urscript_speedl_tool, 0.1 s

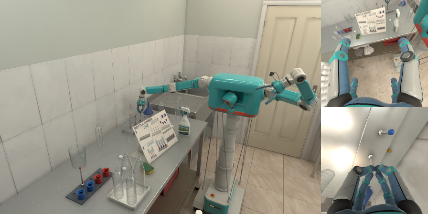R -189 895 2025, -13 99 3, -66 -11 74, 9, tips 0 -10 123, 9 0 123, 0 13 125, -13 0 124. L 650 464 1319, -69 67 28, 5 -34 94, 126, tips 0 73 123, 73 0 123, 0 -73 123, -73 0 123. Base. Camera 1041, 1 39 92, 100 -1 0

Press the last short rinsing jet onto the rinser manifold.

speedl(in_tool([0.025, 0.019, -0.214, 0.00, 0.00, 0.00]), a=5) # right
rq_move(203) # right
set_thumb([0.000, -0.084, 0.002]) # right
set_index([0.085, 0.000, 0.007]) # right
set_middle([0.000, 0.065, -0.003]) # right
set_ring([-0.070, 0.000, -0.005]) # right
speedl(in_tool([0.000, 0.000, 0.000, 0.00, 0.00, 0.00]), a=5) # left
rq_move(0) # left
set_thumb([0.000, 0.000, 0.000]) # left
set_index([0.000, 0.000, 0.000]) # left
set_middle([0.000, 0.000, 0.000]) # left
set_ring([0.000, 0.000, 0.000]) # left
set_base([0.000, 0.000, 0.00])
